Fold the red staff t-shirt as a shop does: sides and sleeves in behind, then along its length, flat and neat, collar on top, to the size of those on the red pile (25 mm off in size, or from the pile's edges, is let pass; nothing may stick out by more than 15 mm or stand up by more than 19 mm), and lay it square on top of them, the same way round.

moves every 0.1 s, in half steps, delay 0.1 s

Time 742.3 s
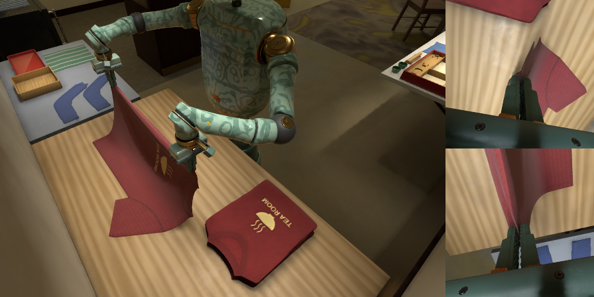C547 R379672508498600499422498437005e401628577 L477671384499600498423498436003e548635395

R528528527494500505500 L532526524496502505500
R531532528496500507500 L534530527496502505500
R531534528496500507500 L534534527496500505500
R532534526494498505500 L534534525494500507500
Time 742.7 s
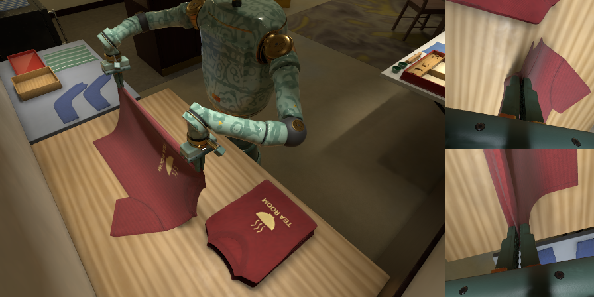C547 R385678513494600495423493437005e404631586 L483677389495600495423493437003e557639396

R530536526494500505500 L532534524494500507500
R528538525496500507500 L532538524494500505500
R528540525496500507500 L531538524496500505500e543520517
R528540525496500507500 L531538524496500507500
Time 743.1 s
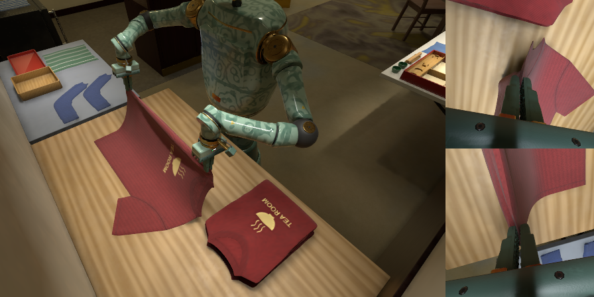C547 R391686518490599492423487437005e408632595 L490685395490599491423487437003e567643398

R528540525496500505500 L531538524494500507500
R528540525494500505500 L529540523494500507500
R526540526494500507500 L529540523494500505500
R528540527496500507500 L531538524494500505500
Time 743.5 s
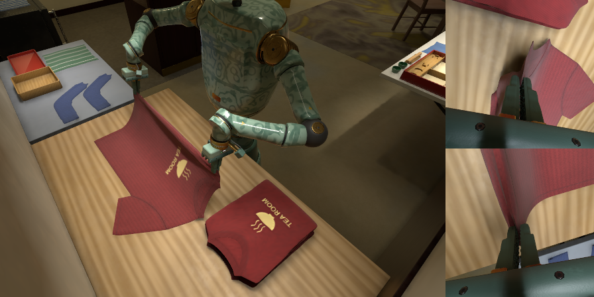C547 R397695523486598488424481438005e412633602 L496693400486598488424481438003e576646402

R530538526496500507500 L531536524494500507500
R530536526496500507500 L531536524496500507500
R530536526496500507500 L532536524496500507500
R529536527494500507500 L534534527494500507500
